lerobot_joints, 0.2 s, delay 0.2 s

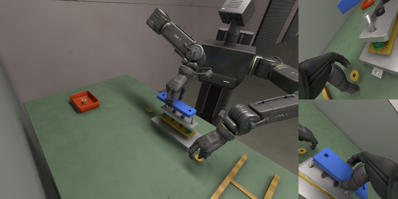R joints 130 27 -122 109 82 -72 98, 531 -97 1012, 0 -1 -100, 95 -31 0, 43, tips 13 11 105, 21 67 105, 6 67 106, -8 35 48, -18 34 44. L joints 96 30 -106 81 94 -41 5, 617 64 890, 0 0 -100, -69 72 0, 59, tips 13 -3 105, 20 -75 106, 6 -75 106, -8 -34 55, -18 -32 50. Torso joints 641. Camera 1062 68 1368, -74 -40 -54, -51 86 7
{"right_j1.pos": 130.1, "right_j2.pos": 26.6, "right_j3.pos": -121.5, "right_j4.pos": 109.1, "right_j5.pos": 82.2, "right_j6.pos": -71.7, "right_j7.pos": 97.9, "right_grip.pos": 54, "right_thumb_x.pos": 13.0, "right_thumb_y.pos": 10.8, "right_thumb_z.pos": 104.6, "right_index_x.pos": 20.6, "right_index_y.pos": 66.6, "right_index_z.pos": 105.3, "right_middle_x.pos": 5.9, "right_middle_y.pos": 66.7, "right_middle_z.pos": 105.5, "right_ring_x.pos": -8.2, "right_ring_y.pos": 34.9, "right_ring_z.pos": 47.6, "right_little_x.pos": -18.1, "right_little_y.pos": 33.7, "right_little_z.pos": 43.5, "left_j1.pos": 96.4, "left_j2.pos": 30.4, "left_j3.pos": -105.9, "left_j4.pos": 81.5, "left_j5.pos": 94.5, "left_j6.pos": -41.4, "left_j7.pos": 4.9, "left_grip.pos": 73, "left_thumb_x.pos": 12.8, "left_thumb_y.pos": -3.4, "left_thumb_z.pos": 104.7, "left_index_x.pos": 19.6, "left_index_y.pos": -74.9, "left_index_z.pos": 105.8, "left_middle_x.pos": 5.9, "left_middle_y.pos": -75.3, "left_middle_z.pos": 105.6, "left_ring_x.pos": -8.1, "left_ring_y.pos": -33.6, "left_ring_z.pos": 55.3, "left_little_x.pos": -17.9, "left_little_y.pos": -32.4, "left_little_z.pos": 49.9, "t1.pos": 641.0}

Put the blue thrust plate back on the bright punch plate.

{"right_j1.pos": 131.2, "right_j2.pos": 22.8, "right_j3.pos": -122.4, "right_j4.pos": 110.2, "right_j5.pos": 83.6, "right_j6.pos": -70.7, "right_j7.pos": 102.1, "right_grip.pos": 36, "right_thumb_x.pos": 15.8, "right_thumb_y.pos": 46.3, "right_thumb_z.pos": 93.7, "right_index_x.pos": 18.8, "right_index_y.pos": 49.2, "right_index_z.pos": 101.6, "right_middle_x.pos": 5.0, "right_middle_y.pos": 47.0, "right_middle_z.pos": 99.4, "right_ring_x.pos": -8.2, "right_ring_y.pos": 34.6, "right_ring_z.pos": 48.1, "right_little_x.pos": -17.8, "right_little_y.pos": 33.8, "right_little_z.pos": 43.6, "left_j1.pos": 96.5, "left_j2.pos": 30.5, "left_j3.pos": -105.9, "left_j4.pos": 81.7, "left_j5.pos": 94.3, "left_j6.pos": -41.4, "left_j7.pos": 5.1, "left_grip.pos": 73, "left_thumb_x.pos": 12.8, "left_thumb_y.pos": -3.0, "left_thumb_z.pos": 104.7, "left_index_x.pos": 20.1, "left_index_y.pos": -75.3, "left_index_z.pos": 105.8, "left_middle_x.pos": 5.8, "left_middle_y.pos": -75.6, "left_middle_z.pos": 105.6, "left_ring_x.pos": -8.1, "left_ring_y.pos": -33.5, "left_ring_z.pos": 54.9, "left_little_x.pos": -17.7, "left_little_y.pos": -32.5, "left_little_z.pos": 50.0, "t1.pos": 641.0}
